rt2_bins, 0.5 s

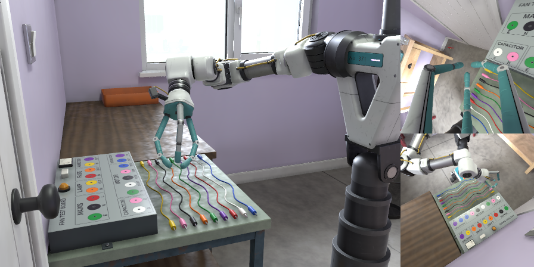R 568 -40 168, 24 71 -66, -5 -67 -74, 23, tips 0 -18 200, 16 9 199, -16 9 199. Base. Camera 767 720 474, -31 -91 -29, -95 32 -1

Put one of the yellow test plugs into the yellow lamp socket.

0 127 122 125 137 145 108 221 128 128 128 128 128 128 128 128 128 128 128 128
